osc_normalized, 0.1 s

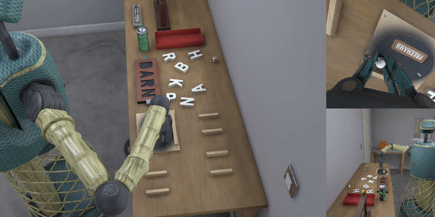R 484 -441 69, -1 0 -100, 30 95 0, 26. Camera 7 -1323 1470, 31 56 -77, 85 -53 -4

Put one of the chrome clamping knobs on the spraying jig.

[0.005, -0.005, 0.003, 0.000, 0.000, 0.000, 1.00]
